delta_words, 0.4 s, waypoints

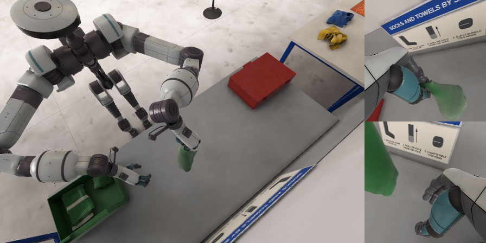R -289 980 157, 29 91 30, 71 0 -70, 59, tips 21 18 153, 30 97 155, 6 97 155. L -37 782 244, -12 99 6, -89 -13 44, 0, tips 19 -47 154, 30 -63 155, 6 -61 154. Base. Camera 1988, -6 90 42, 100 7 0

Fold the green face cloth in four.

R right 0 open 1t500500500i500500500m500500500 L right 0t506465485i499523490m501509496 B500500500
